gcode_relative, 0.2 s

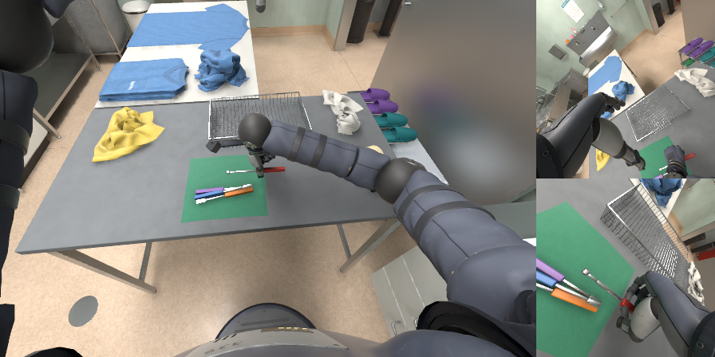R 538 -28 891, -25 -14 -96, 97 0 -26, 3, tips 18 33 106, 18 58 108, 7 45 63, -10 43 56, -22 42 51. L 610 -39 1310, 0 0 -100, -100 0 0, 96, tips 15 12 123, 21 -106 124, 4 -106 125, -13 -107 122, -28 -104 102. Base. Head -6 54. Camera 123 -7 1438, 58 -6 -81, -10 -99 0

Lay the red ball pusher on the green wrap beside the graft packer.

T1 G91 G1 X-3.5 Y32.9 Z-3.3 A0.0 B0.0 C0.0 S0.0
